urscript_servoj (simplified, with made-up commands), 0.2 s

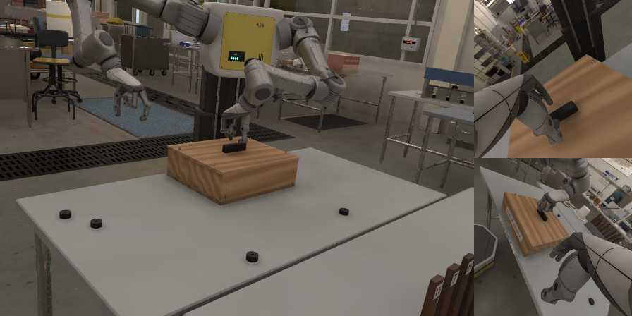R joints 81 115 -127 113 -27 31 81, 380 -480 212, 0 0 -100, 57 82 0, 69, tips 12 8 134, 26 93 136, 7 94 136, -11 44 71. L joints 62 8 -61 88 94 -92 -71, 455 -141 143, 1 3 -100, 92 39 2, 19, tips 16 -26 122, 17 -76 123, 7 -47 80, -11 -43 71. Torso joints 794. Base. Camera 1781 -657 529, -89 35 -30, 34 94 10
right: servoj([1.4077, 2.0092, -2.2174, 1.9690, -0.4745, 0.5492, 1.4186])
right: rq_move(85)
right: set_thumb([0.012, 0.008, 0.134])
right: set_index([0.026, 0.093, 0.136])
right: set_middle([0.007, 0.094, 0.136])
right: set_ring([-0.011, 0.044, 0.071])
left: servoj([1.0874, 0.1474, -1.0563, 1.5402, 1.6493, -1.6090, -1.2341])
left: rq_move(208)
left: set_thumb([0.016, -0.026, 0.122])
left: set_index([0.017, -0.076, 0.123])
left: set_middle([0.007, -0.047, 0.080])
left: set_ring([-0.011, -0.043, 0.071])
set_torso([0.794])
set_base([0.000, 0.000, 0.0000])

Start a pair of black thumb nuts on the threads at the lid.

right: rq_move(86)
left: servoj([1.1192, 0.1580, -1.0218, 1.5725, 1.6854, -1.6358, -1.1901])
left: rq_move(207)
left: set_thumb([0.016, -0.025, 0.122])
set_base([0.000, 0.000, -0.0001])
